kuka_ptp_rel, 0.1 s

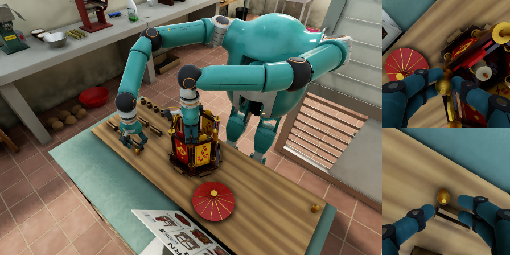R joints 94 58 -103 66 -75 66 -89, 577 -354 79, 2 -7 -100, 38 -92 7, 29, tips 0 -24 145, 12 22 147, -12 22 146. L joints 110 12 -77 50 -85 90 -82, 533 -92 225, 6 1 -100, -79 -61 -6, 10, tips 0 14 146, 12 -12 146, -12 -14 147. Torso joints 475. Base. Camera 960 189 776, -60 -39 -70, -52 85 -2

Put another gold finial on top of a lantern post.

R: GRIP(28.8)
L: PTP_REL {A1 0.14, A2 -0.03, A3 0.06, A4 -0.11, A5 0.07, A6 0.13, A7 -0.04}
L: GRIP(14.1)
L: SET_thumb({thumb_x 0.0, thumb_y 1.7, thumb_z 0.1})
L: SET_index({index_x 0.0, index_y -1.8, index_z 0.5})
L: SET_middle({middle_x 0.0, middle_y -1.7, middle_z 0.1})
